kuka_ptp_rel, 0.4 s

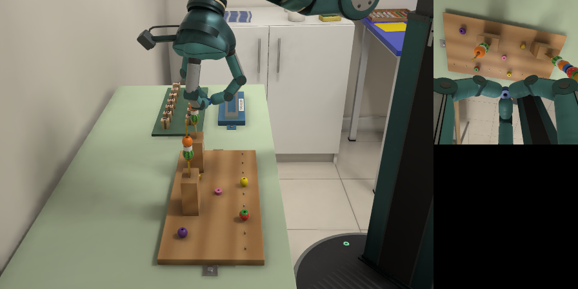R joints 16 25 90 28 -86 138, 552 -79 198, 0 0 -100, -85 -53 0, 11, tips 0 -14 136, 12 7 135, -12 7 136. Torso joints 811. Base. Camera 927 484 504, -50 -71 -49, -81 58 -3

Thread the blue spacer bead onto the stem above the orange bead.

PTP_REL {A1 -2.98, A2 7.48, A3 -10.35, A4 -1.31, A5 3.79, A6 1.11}
GRIP(0.0)
